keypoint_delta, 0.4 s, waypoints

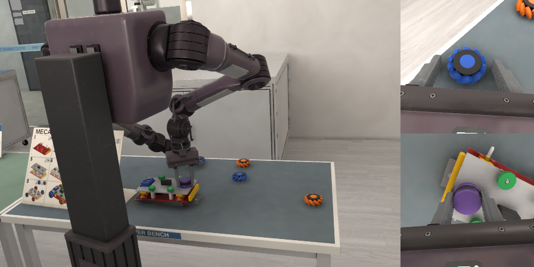R -109 607 1263, 0 100 0, -98 0 -22, 40. L -73 665 1602, 77 57 29, 35 0 -94, 80. Base. Camera 1482, -3 32 95, 100 9 0

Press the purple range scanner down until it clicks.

R500499501528501505471500491 L500499501486502535515502461 B500500500
